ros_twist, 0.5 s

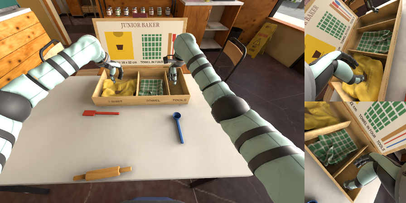R 684 -109 898, -34 -5 -94, 93 14 -34, 55, tips 13 6 105, 18 74 106, 3 73 105. L 678 181 913, -11 7 -99, -87 48 13, 29, tips 13 -18 104, 18 -59 105, 4 -60 105. Base. Head 0 36. Camera 198 1 1282, 66 0 -75, 0 -100 0

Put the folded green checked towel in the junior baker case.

right_twist: {linear: {x: -0.005, y: -0.010, z: 0.000}, angular: {x: 0.00, y: 0.00, z: -0.03}}
right_gripper: {position: 0.050}
right_thumb: {thumb_x: 0.000, thumb_y: 0.005, thumb_z: 0.000}
right_index: {index_x: 0.000, index_y: -0.009, index_z: 0.000}
right_middle: {middle_x: 0.000, middle_y: -0.006, middle_z: 0.000}
left_twist: {linear: {x: 0.022, y: -0.061, z: -0.016}, angular: {x: 0.00, y: -0.07, z: 0.14}}
left_gripper: {position: 0.020}
left_thumb: {thumb_x: 0.000, thumb_y: -0.011, thumb_z: -0.002}
left_index: {index_x: 0.000, index_y: 0.007, index_z: -0.002}
left_middle: {middle_x: -0.001, middle_y: 0.003, middle_z: -0.002}
cmd_vel: {linear: {x: 0.000, y: 0.000}, angular: {z: 0.000}}
head: {pan: 0.00, tilt: 0.00}
